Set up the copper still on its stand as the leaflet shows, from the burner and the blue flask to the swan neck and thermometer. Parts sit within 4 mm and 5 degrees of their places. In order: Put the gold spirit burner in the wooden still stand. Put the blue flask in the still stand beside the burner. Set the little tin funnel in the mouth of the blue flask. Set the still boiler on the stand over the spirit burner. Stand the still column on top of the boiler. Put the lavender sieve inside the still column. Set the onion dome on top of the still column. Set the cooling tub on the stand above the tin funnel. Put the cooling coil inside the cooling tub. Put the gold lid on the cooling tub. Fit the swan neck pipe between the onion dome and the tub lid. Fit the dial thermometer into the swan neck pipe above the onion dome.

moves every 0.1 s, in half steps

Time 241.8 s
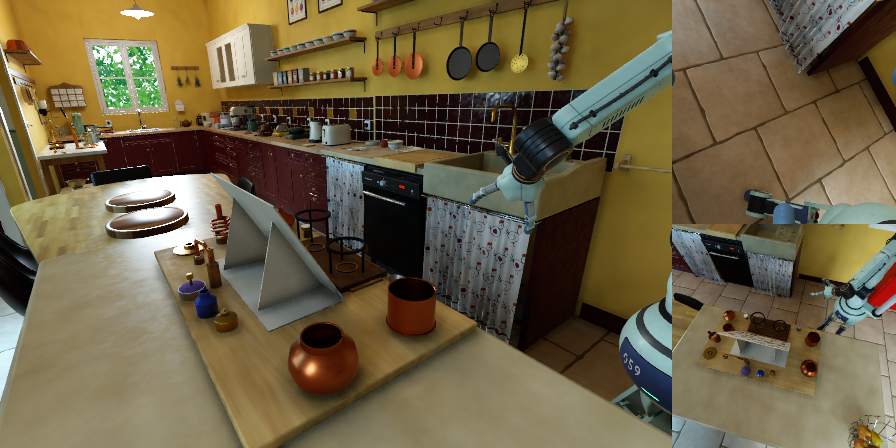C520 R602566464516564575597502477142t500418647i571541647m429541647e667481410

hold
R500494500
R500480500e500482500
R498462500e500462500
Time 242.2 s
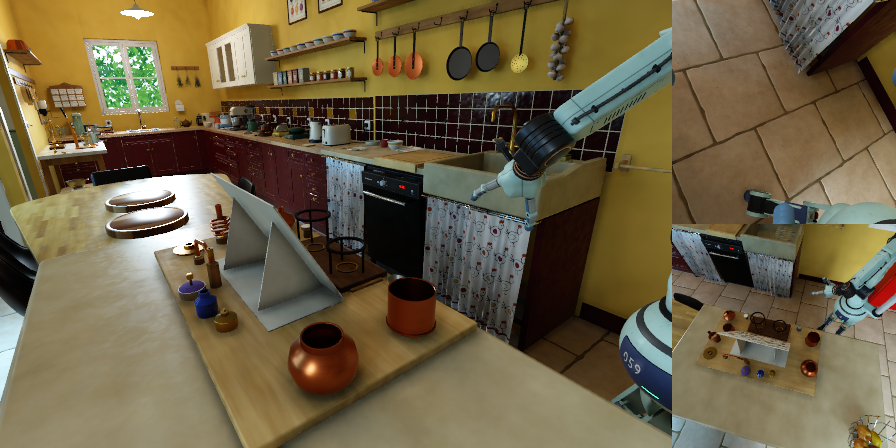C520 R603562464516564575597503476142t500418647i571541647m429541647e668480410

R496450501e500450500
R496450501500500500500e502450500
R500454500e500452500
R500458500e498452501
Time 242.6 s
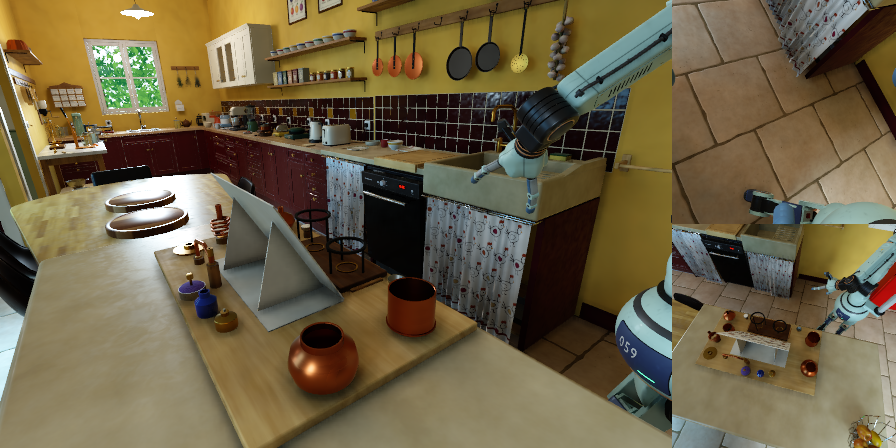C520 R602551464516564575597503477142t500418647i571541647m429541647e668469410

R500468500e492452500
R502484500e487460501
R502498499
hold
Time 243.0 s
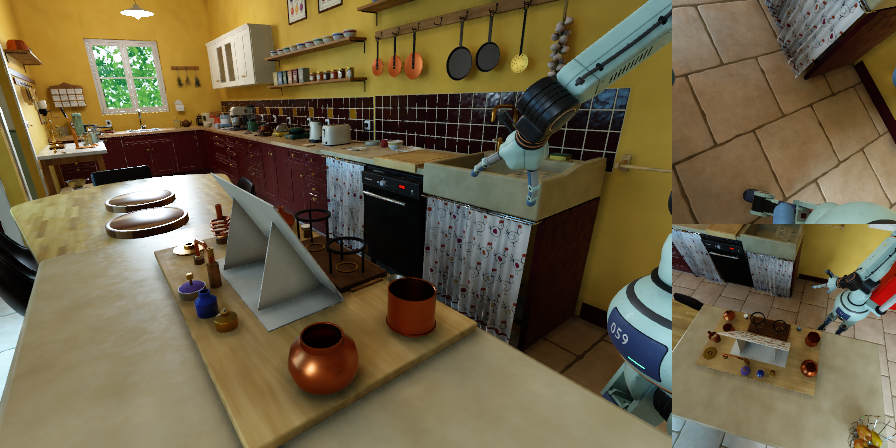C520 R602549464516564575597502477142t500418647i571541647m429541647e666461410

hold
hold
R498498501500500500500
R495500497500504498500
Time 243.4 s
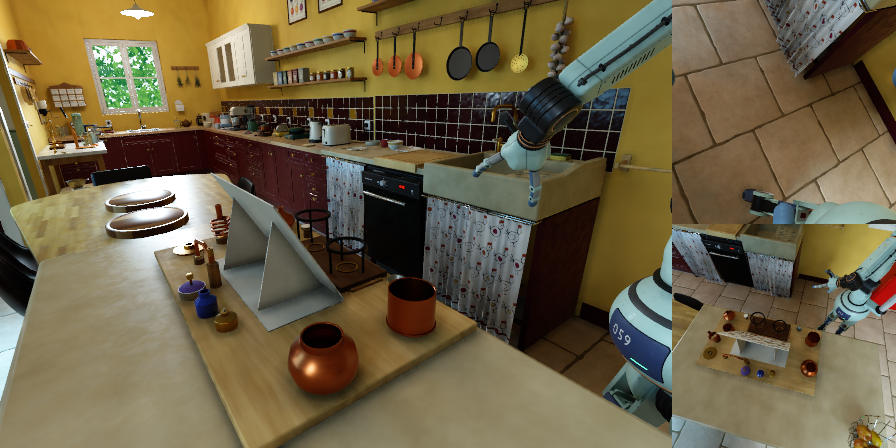C520 R602548464517564575597502476142t500418647i571541647m429541647e666461410

R495500488500510500500
R494504476500516500500
R494510467499522498500
R491516463499530498500
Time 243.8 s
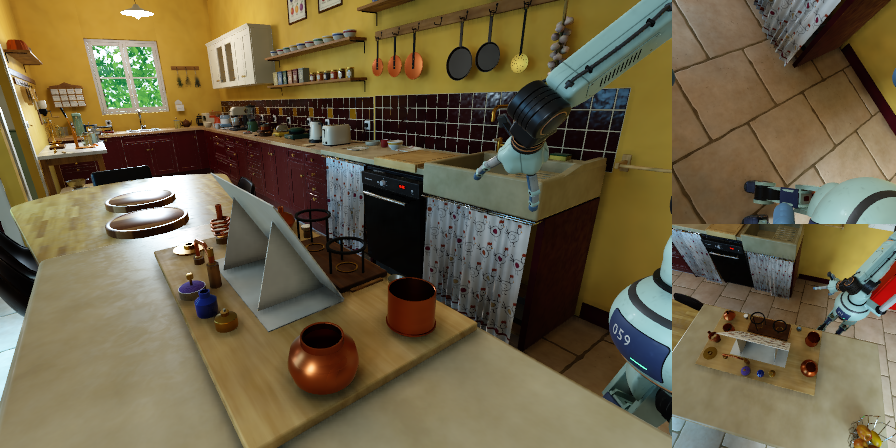C520 R602550458528564571593502463142t500418647i571541647m429541647e660462410

R490520458498534500500
R493522455498536500500
R495524453499538498500
R493526453499538498500
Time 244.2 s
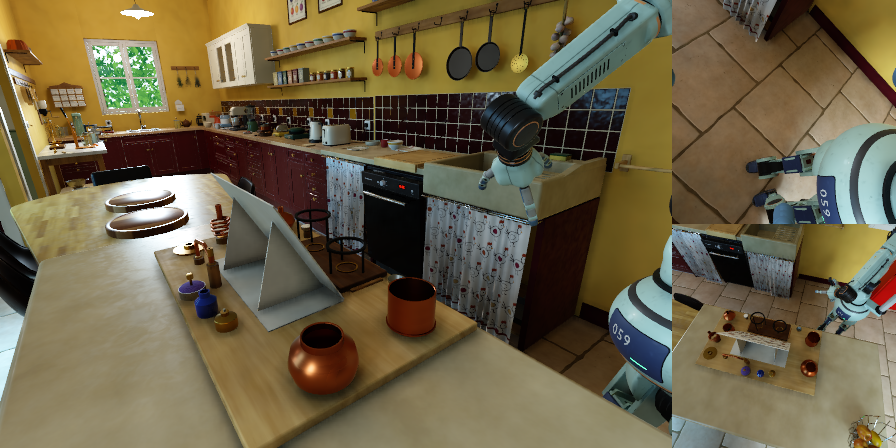C520 R601555448546565561579500439142t500418647i571541647m429541647e646466410

R493526453499538498500
R495524455499538498500
R495520453498538500500
R494514451498538500500
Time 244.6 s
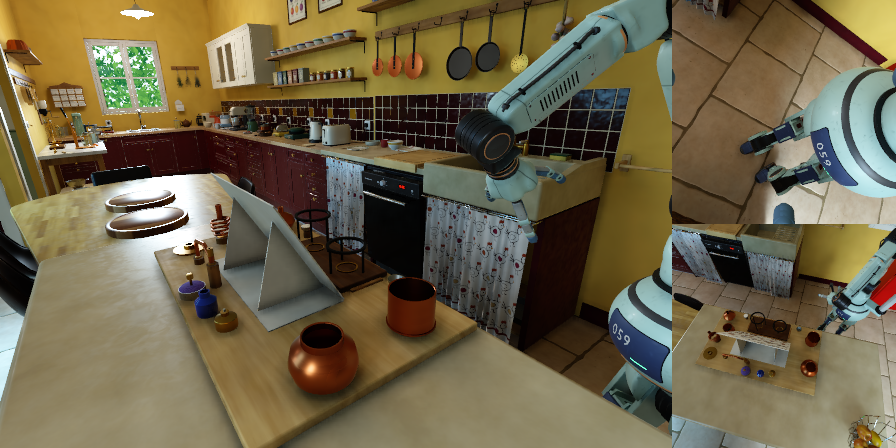C520 R600560437562565545559499419142t500418647i571541647m429541647e635471410

R492506451498538500500
R492498451498538500500
R494492451498538500500
R494488451498538500500
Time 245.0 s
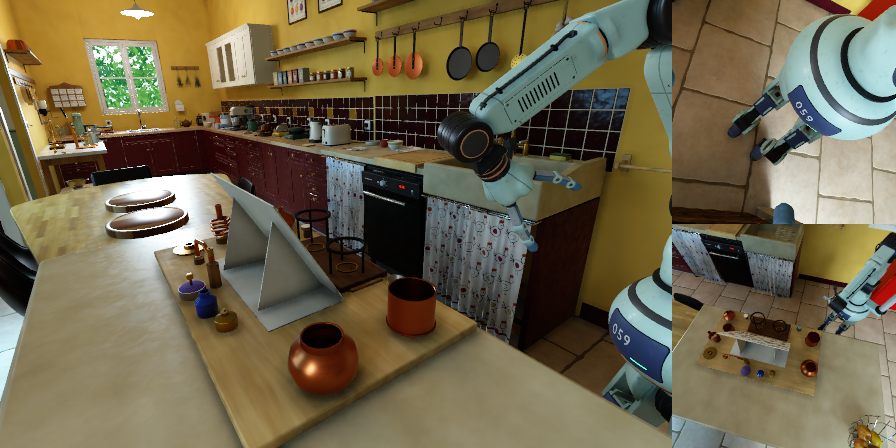C520 R599559425572565525534498406142t500418647i571541647m429541647e629474410

R493484453498538500500
R493480453496538499500
R491476454496538499500
R492474457498538500500
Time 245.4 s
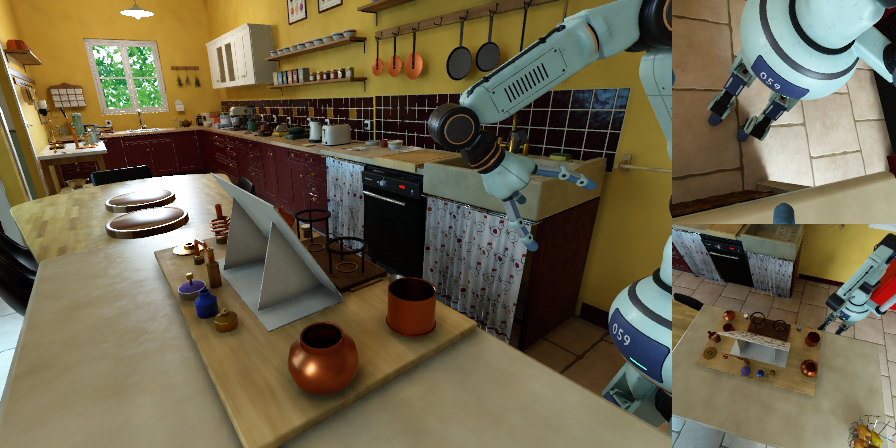C520 R597555415576565503506497400142t500418647i571541647m429541647e627475411

R494472457498538500500
R494470457498538501500
R494470459498536500500
R493468461498538500500
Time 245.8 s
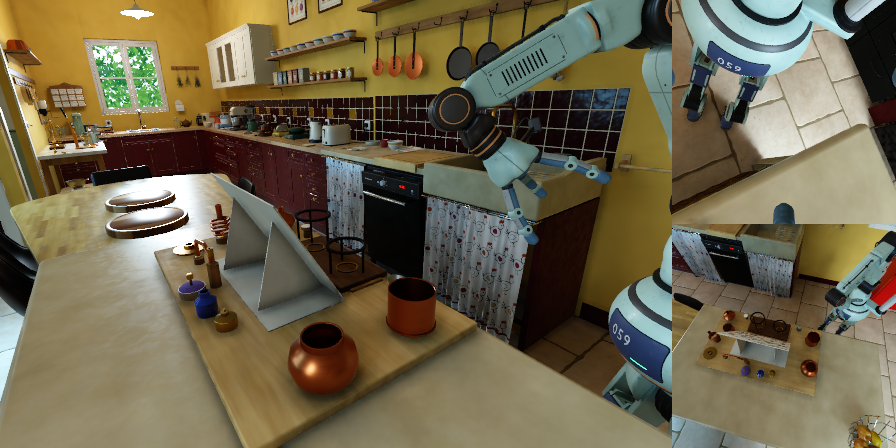C520 R596548405574565481478496402142t500418647i571541647m429541647e629474412

R493466461498538501500
R495466462498538501500
R495466462498538500500
R495464462496538499500
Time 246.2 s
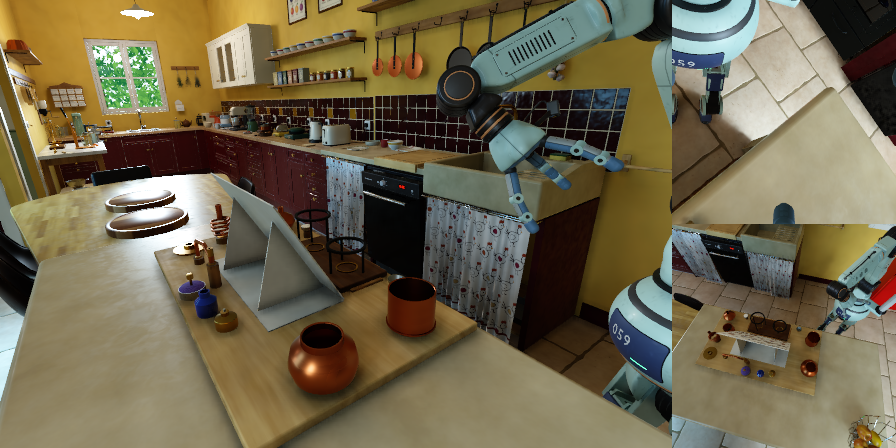C520 R594541396565565460452495413142t500418647i571541647m429541647e635471413

R495462464498538501500
R495462464498538501500
R495464464498538501500
R497462464498536501500
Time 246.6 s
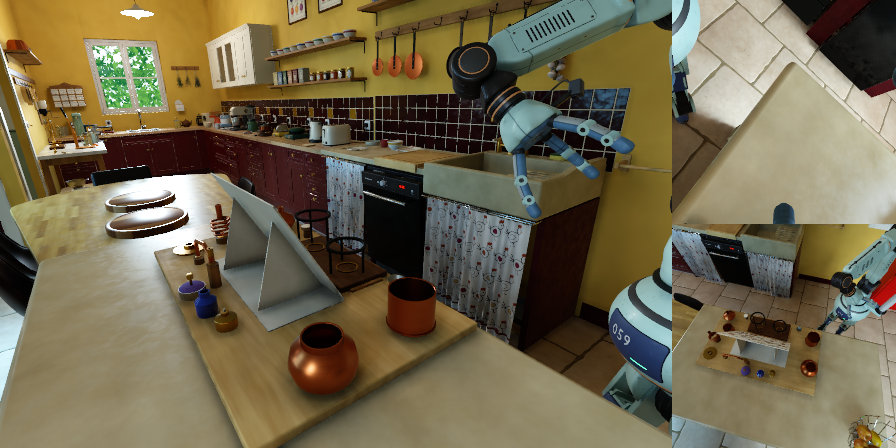C520 R592533387550565443429493430142t500418647i571541647m429541647e643467413

R497462464498538501500
R495462464500538502500
R493462463500538502500
R495470472498530501500
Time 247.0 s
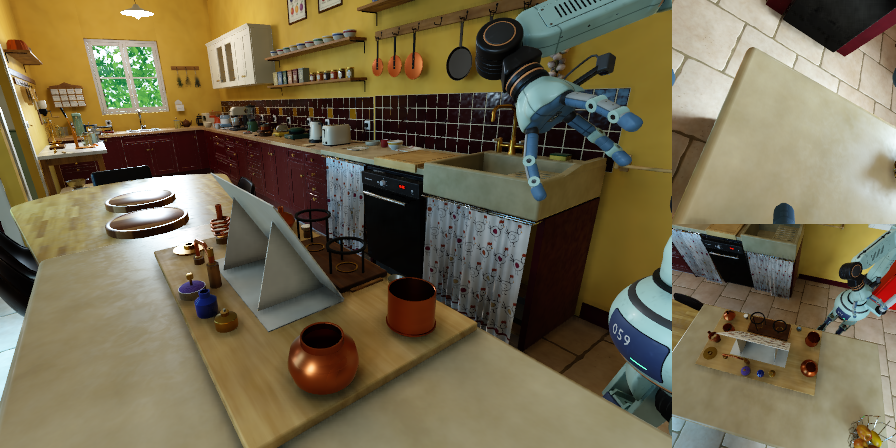C520 R591524379532565431413491451142t500418647i571541647m429541647e654464412

R497486487
hold
R498500500500500500500
hold
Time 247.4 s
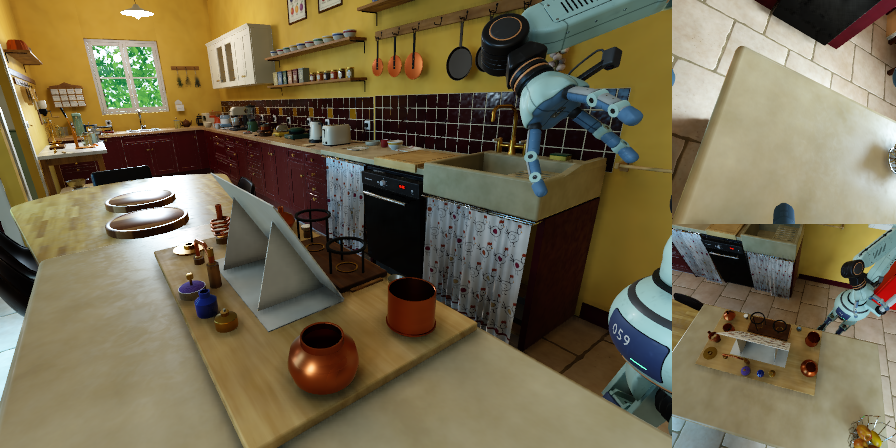C520 R590523378529565430411491455142t500418647i571541647m429541647e657463411

hold
hold
R496486484500516500500
R491472469500532502500
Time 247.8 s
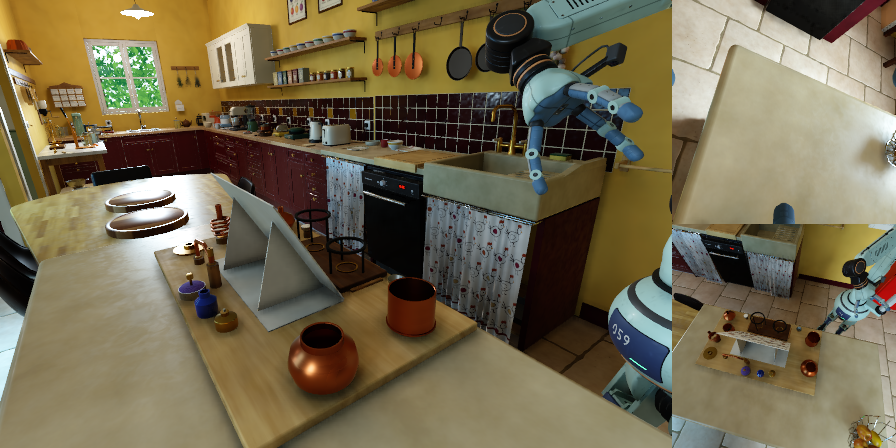C520 R589521376524565428408491462142t500418647i571541647m429541647e658463411

R493464461500538502500
R491464461500536502500
R486466459500538502500
R483470461500538502500
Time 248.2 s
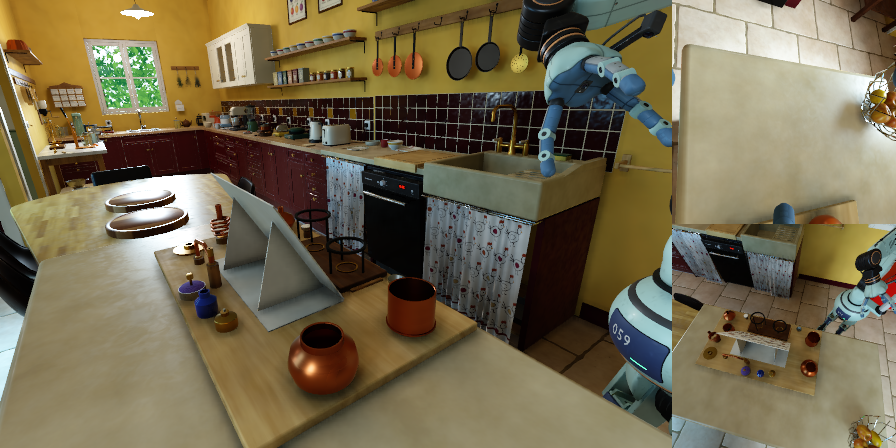C520 R586514367502565424401490489142t500418647i571541647m429541647e670461410

R483472461500538502500
R481472460500538502500
R479474460500536502500
R477476459501538502500
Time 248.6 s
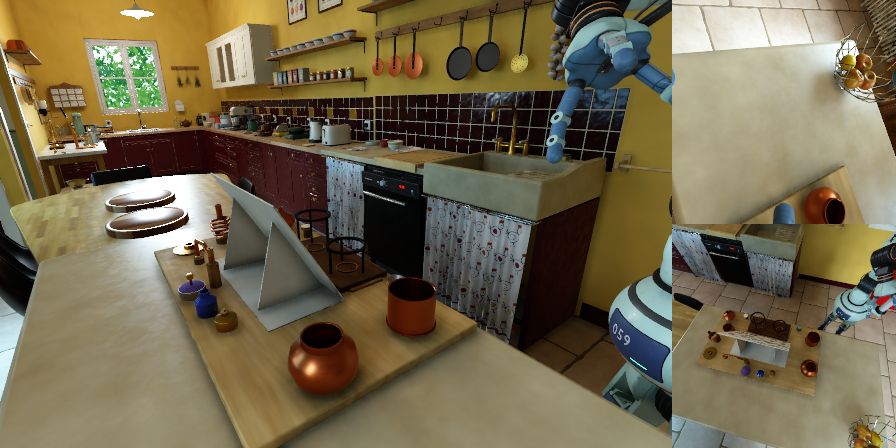C520 R581508358480565427402489517142t500418647i571541647m429541647e680461411

R473480460501538502500
R471482460501538502500
R467486461501538502500
R464490462501538502500
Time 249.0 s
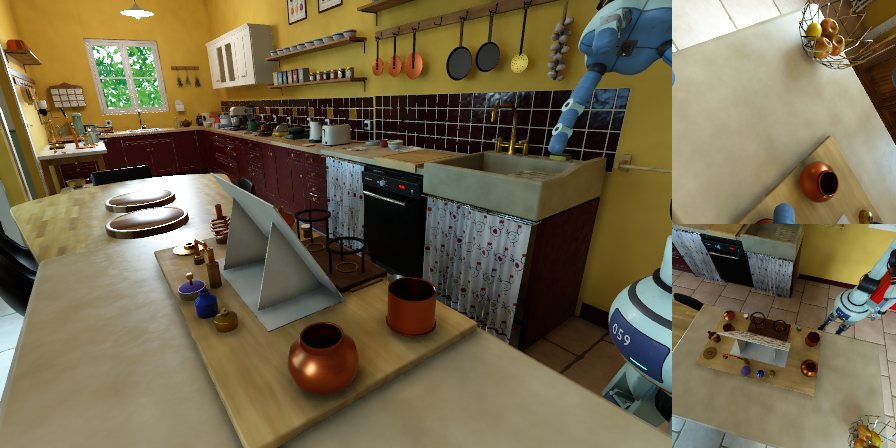C520 R574504349460566437411487544142t500418647i571541647m429541647e683461414

R462496464501538502500
R457500464501538504500
R457504466501538504500
R456508468501538502500
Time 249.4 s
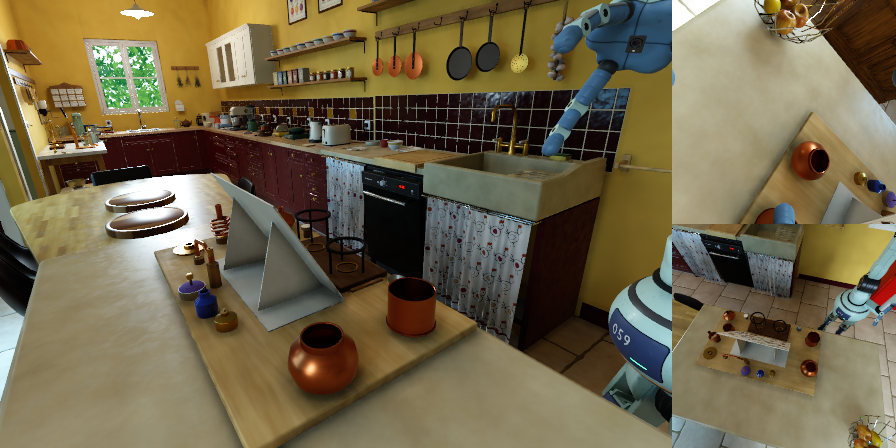C520 R565505342442566451427485567142t500418647i571541647m429541647e679461415

R453510472502538500500
R455514474500538500500
R453518476500538502500
R454520478501538502500
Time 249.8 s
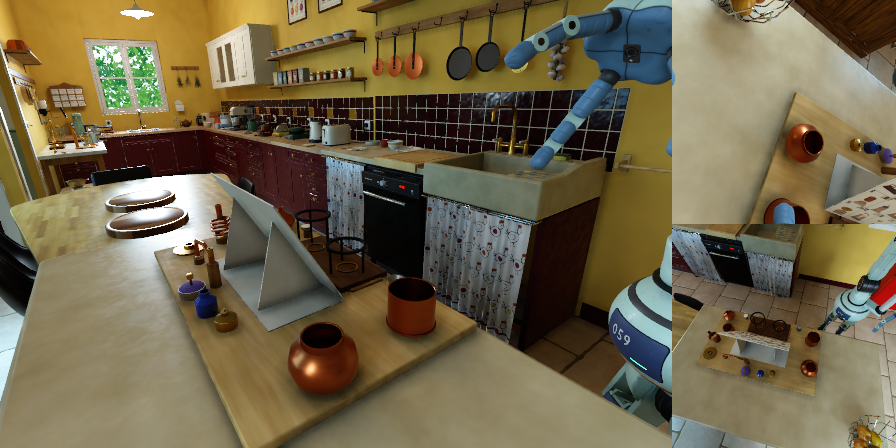C520 R554508337431566469448484584142t500418647i571541647m429541647e669461410

R453520480501538502500
R451522481501540502500
R451522481501540502500
R453520480501538502500
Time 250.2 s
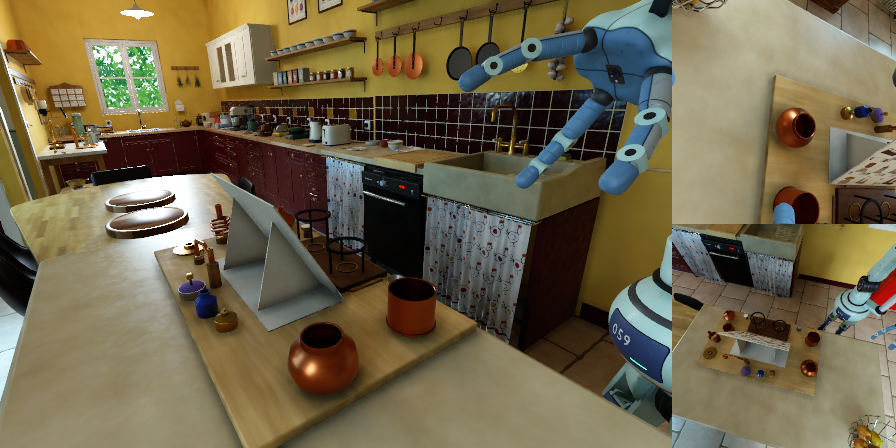C520 R544512333425565491474483595142t500418647i571541647m429541647e657464399

R454520478502538500500
R454520478502538500500
R452522480502538500500
R450522477502538500500
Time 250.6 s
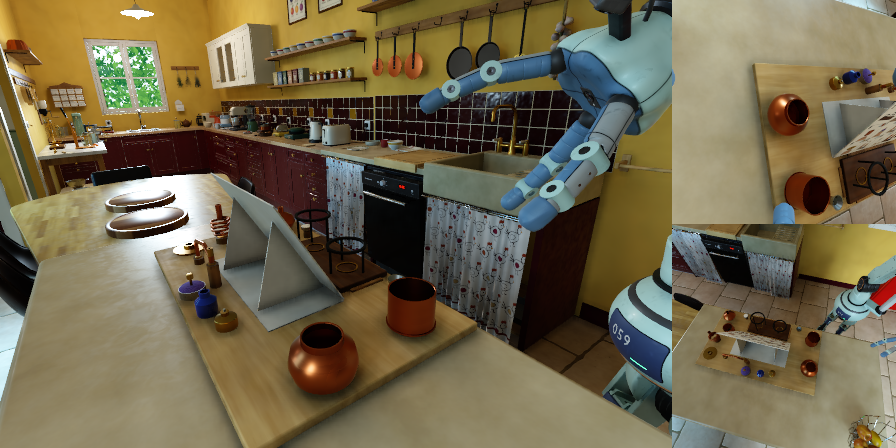C520 R533517329426566514502482598142t500418647i571541647m429541647e644471384

R454518476504534501500
R458516477504532501500
R464514481502530500500
R467512483502524500500
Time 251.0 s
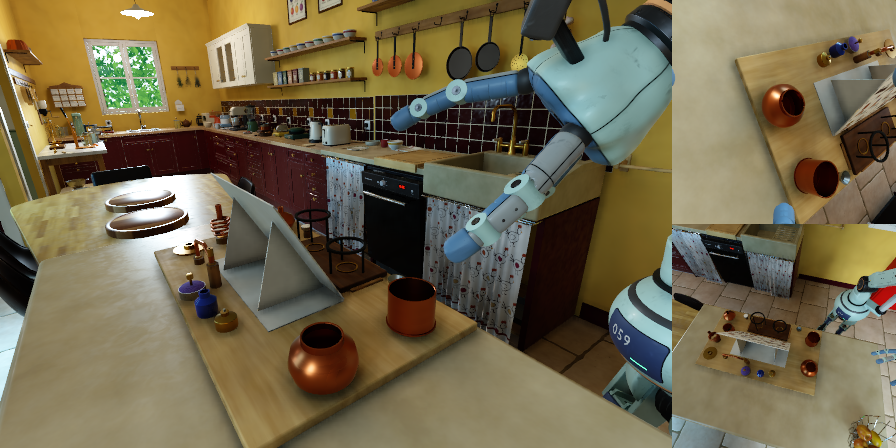C520 R525520325432566532525480595142t500418647i571541647m429541647e631484369

R471508482501516502500
R476506482500508502500
R485502488
hold
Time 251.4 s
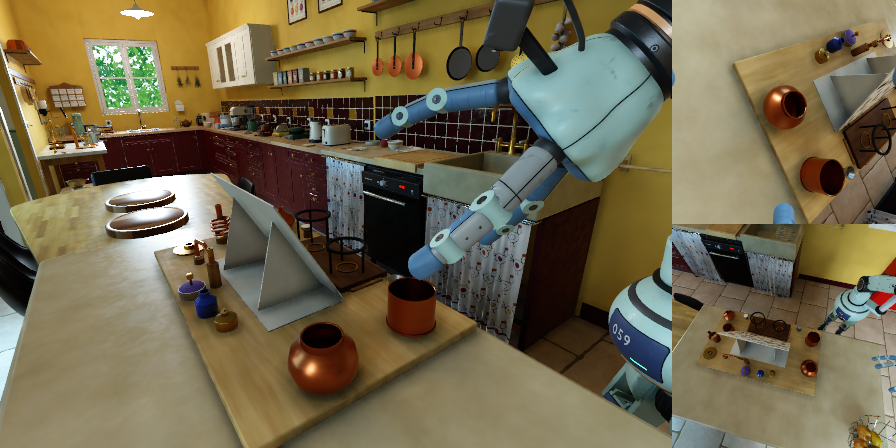C520 R521522322433565536530480593142t500418647i571541647m429541647e624495361

hold
hold
hold
B501499501
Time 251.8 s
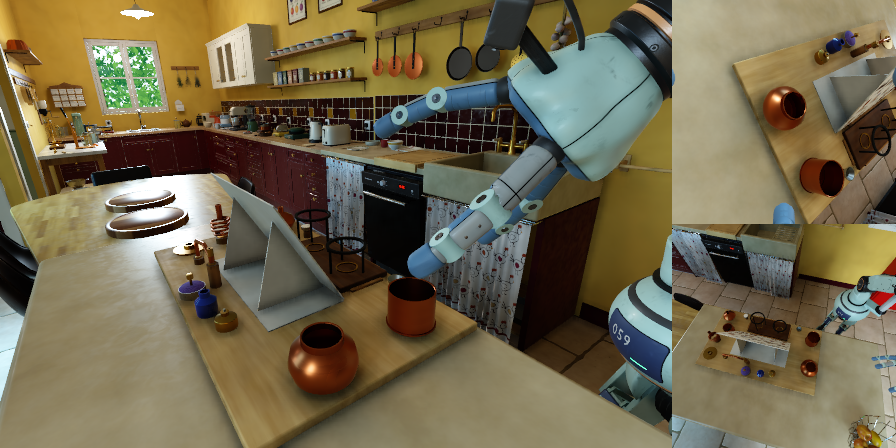C520 R521522323433565536530480593142t500418647i571541647m429541647e624495361

B502497502
B503494503
B503491505
B505489507
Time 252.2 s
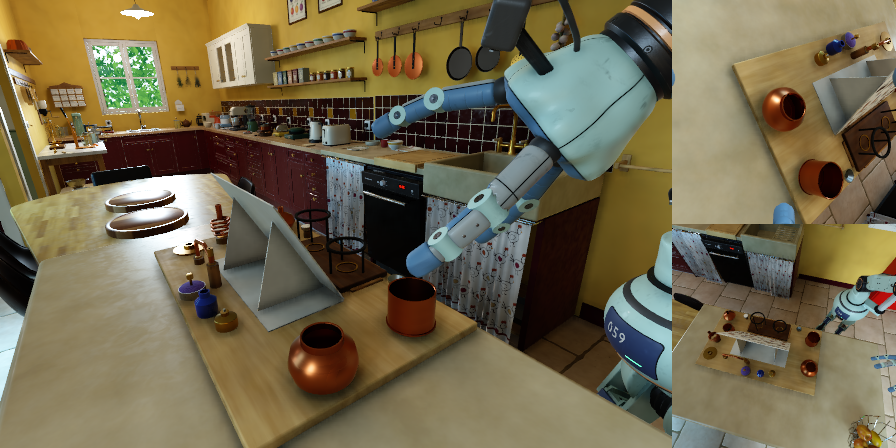C520 R521522324433565535529480594142t500418647i571541647m429541647e623495363

B506487508
B507484509
B508482511
B509480512
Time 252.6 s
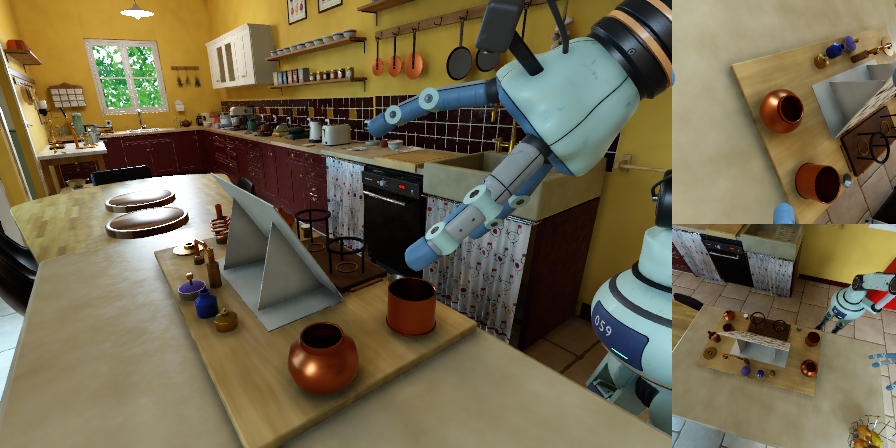C520 R520521326432565533526480594142t500418647i571541647m429541647e622495368

B510478513
B512476514
B513475515
B513472517
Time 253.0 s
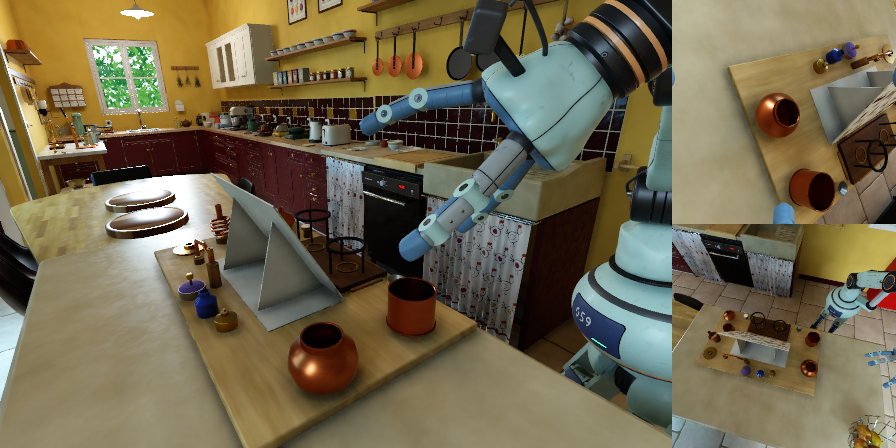C520 R519522330430565530522480595142t500418647i571541647m429541647e618495376

B514471518
B515469519
B515467520
B516466521
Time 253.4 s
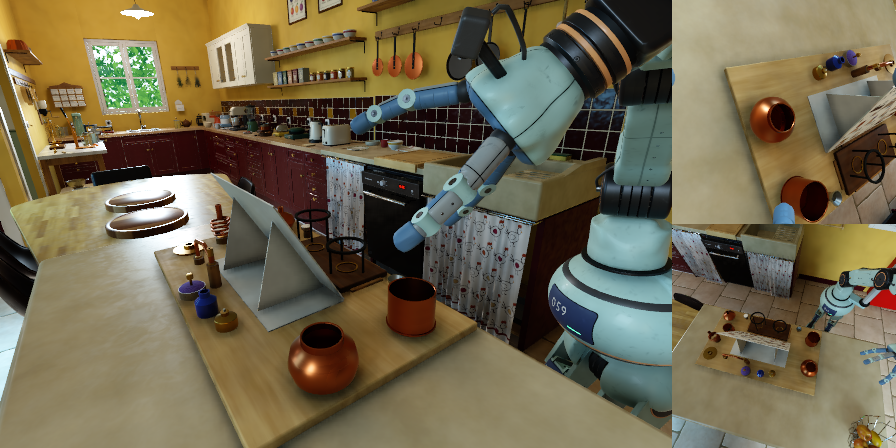C520 R517522335429565526516480597142t500418647i571541647m429541647e614495387

B517465521
B518463522
B518463522
B518462523
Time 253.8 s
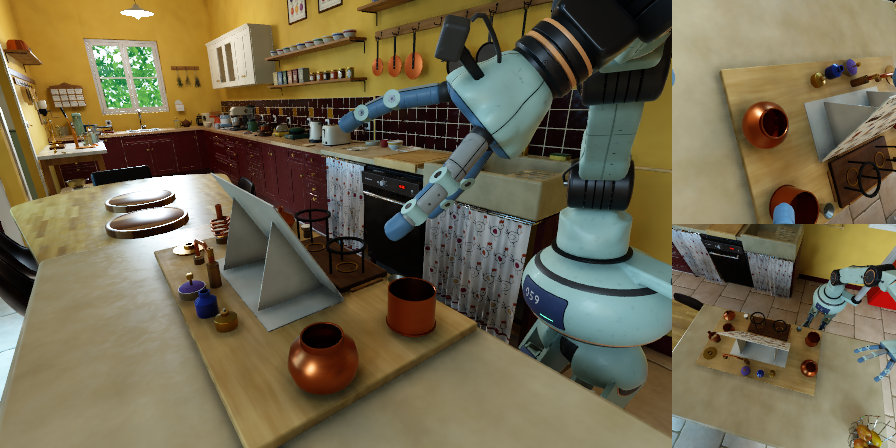C520 R515521341427565521510480598142t500418647i571541647m429541647e608495398

B518462523
B519460524
B519460524
B519460524
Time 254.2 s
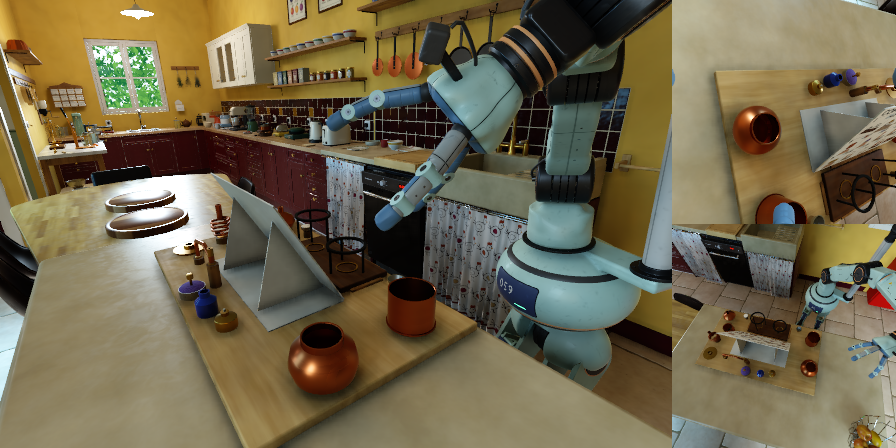C520 R512521346426565515503480598142t500418647i571541647m429541647e601495411

B520460525
B519461524
B519460524
B519461524
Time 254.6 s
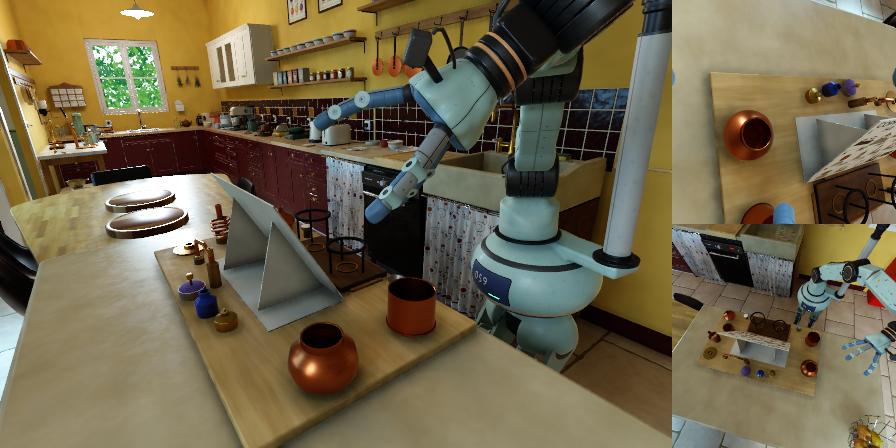C520 R509522352425565510496480598142t500418647i571541647m429541647e593495422

B519461524
B518462523
B518462523
B518463522
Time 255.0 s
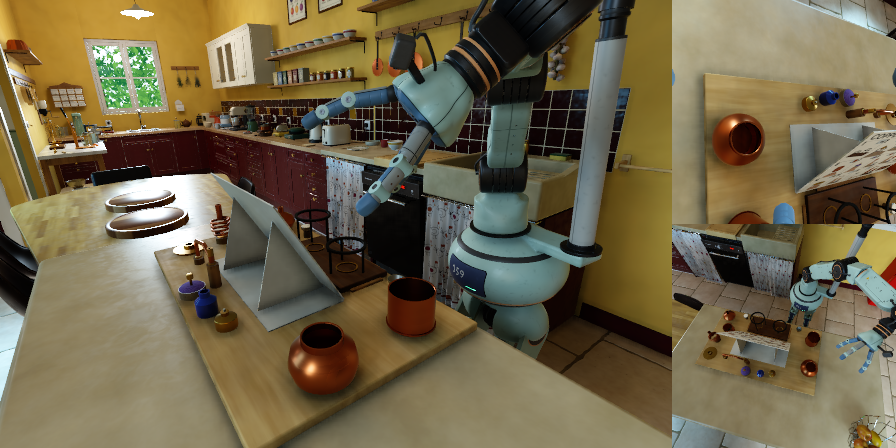C520 R505521357424565505489480597142t500418647i571541647m429541647e584495433

B517465521
B516466520
B515468520
B515470519
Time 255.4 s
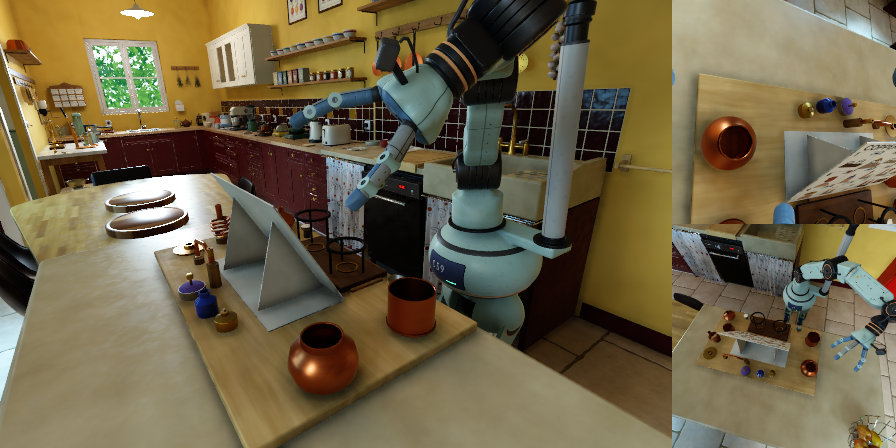C520 R501521361424565500483480596142t500418647i571541647m429541647e575495442

B514471518
B513471517
B512473515
B511476514
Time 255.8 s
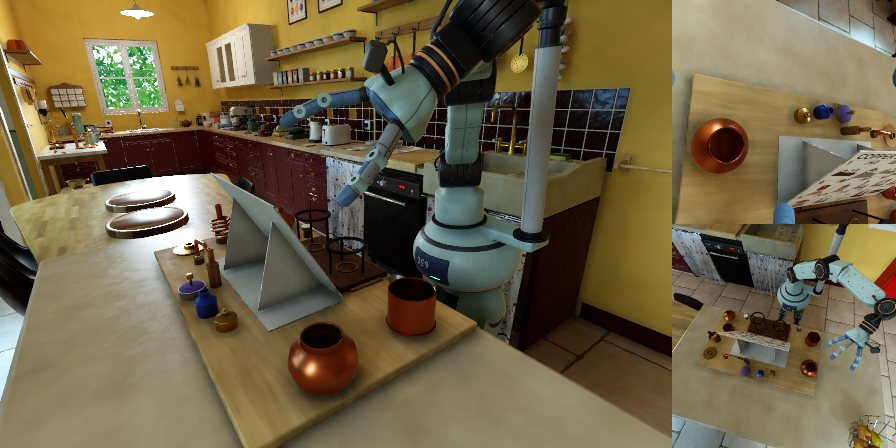C520 R498521365424565496478480596142t500418647i571541647m429541647e568495450

B511478514
B510480512
B508482511
B507485509
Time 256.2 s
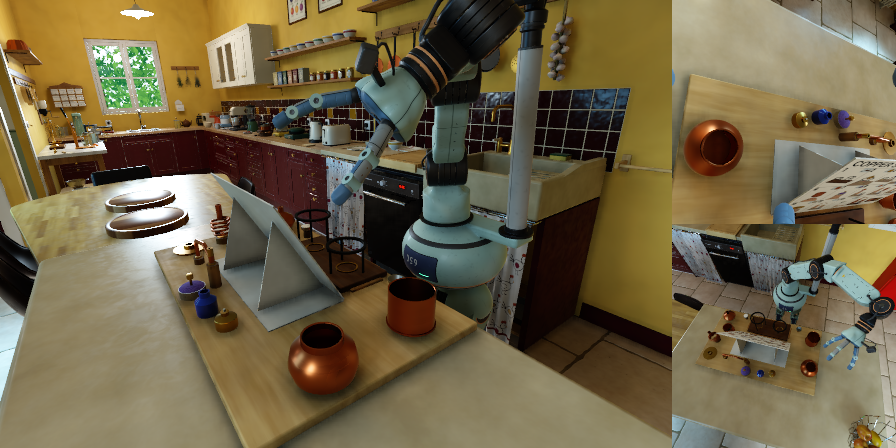C520 R496522367424565493475480595142t500418647i571541647m429541647e562495454

B506487508
B505489507
B504491505
B503494503
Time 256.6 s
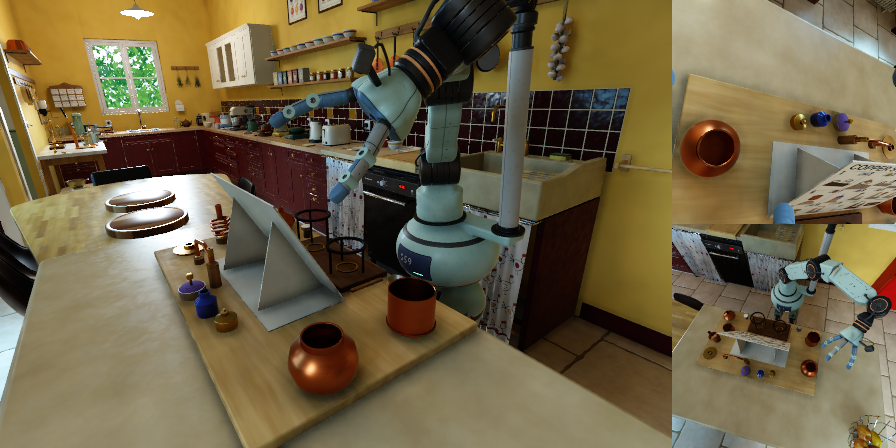C520 R495521368425565492473480594142t500418647i571541647m429541647e559495457

B502496502
hold
hold
hold
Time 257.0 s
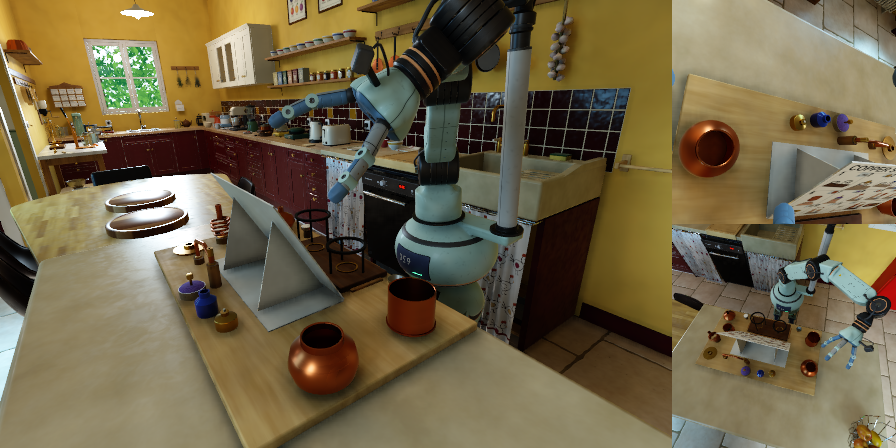C520 R495522368425565492473480594142t500418647i571541647m429541647e558495458

B500502500
B501507500
B503514500
B504521500
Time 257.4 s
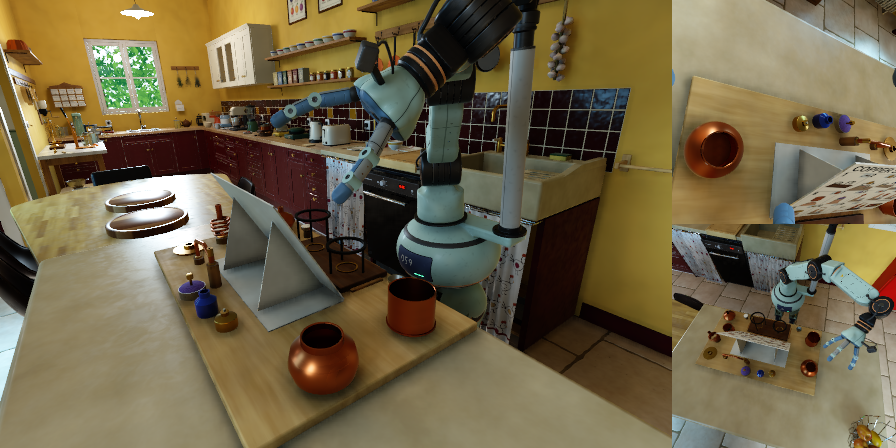C520 R496521365425565492473480594142t500418647i571541647m429541647e559494455

B505527500
B505531500
B506533501
B506533501
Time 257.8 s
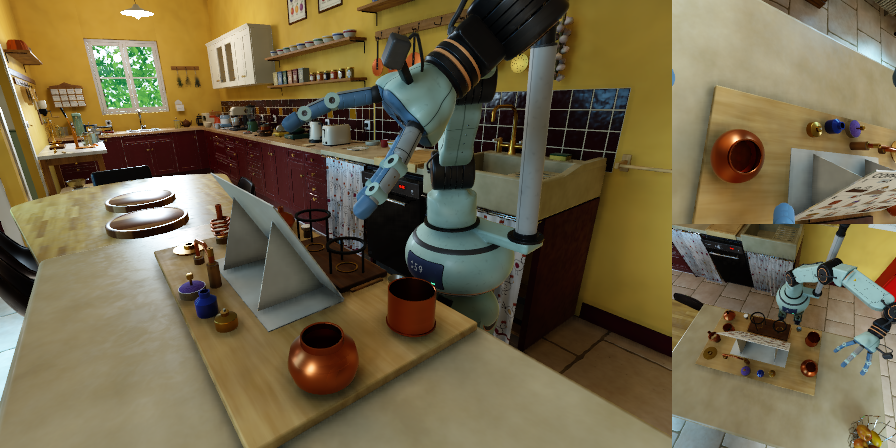C520 R502521352425565492472480594142t500418647i571541647m429541647e565495443

B505532500
B505529500
B504526500
B503520500
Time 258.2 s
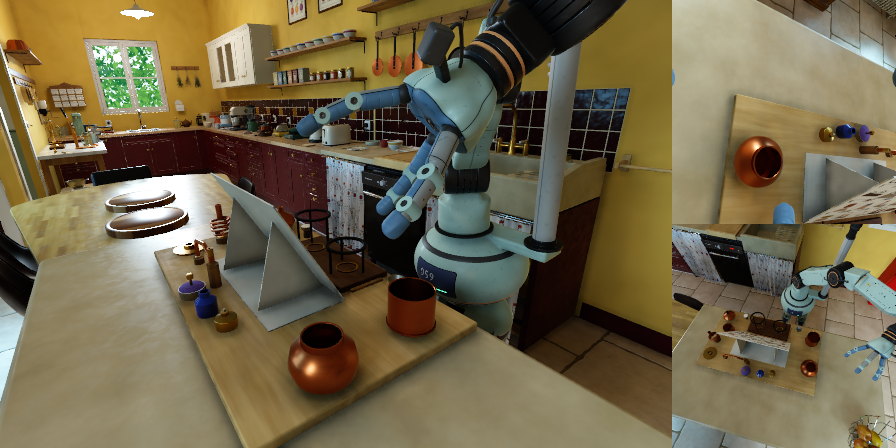C520 R507522340425565492472480594142t500418647i571541647m429541647e570495431

B502513500
B501505500
hold
hold
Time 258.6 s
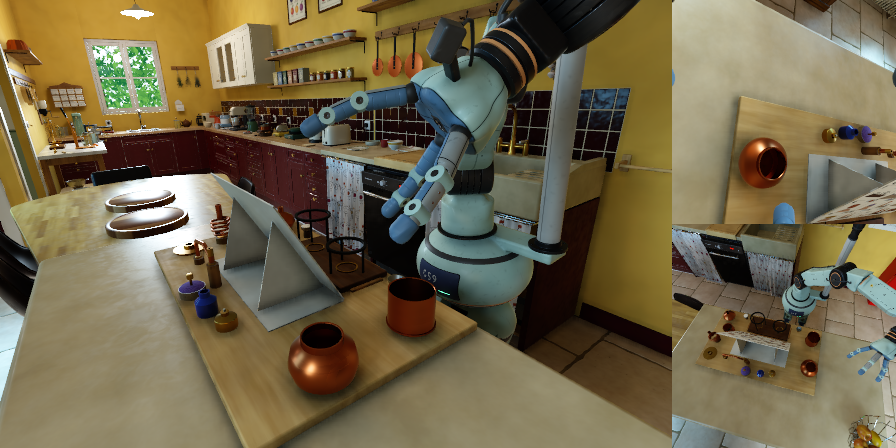C520 R508521338425565492473480594142t500418647i571541647m429541647e572495428

hold
hold
hold
hold
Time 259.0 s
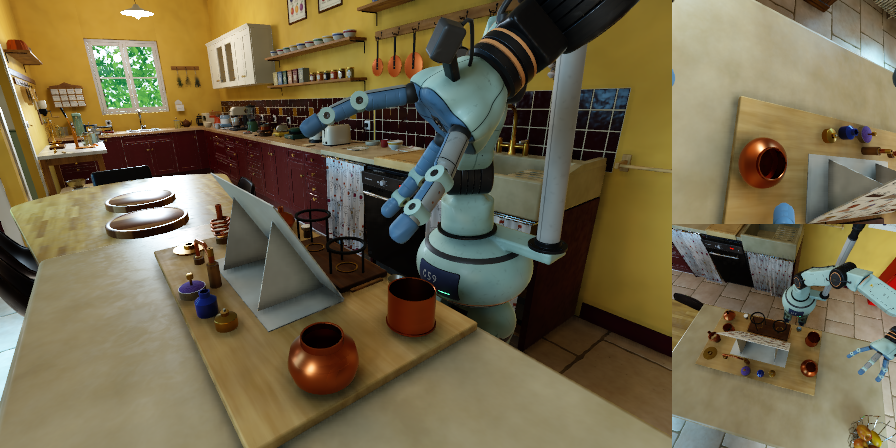C520 R508522338425565492472480594142t500418647i571541647m429541647e572495428

R488510514501502496500t500503500i497498500m503498500
R475520525501504490500t500512500i490494500m510494500
R462532536501506486500i490494500m510494500
R453540546501508482500t500510500i491495500m509495500
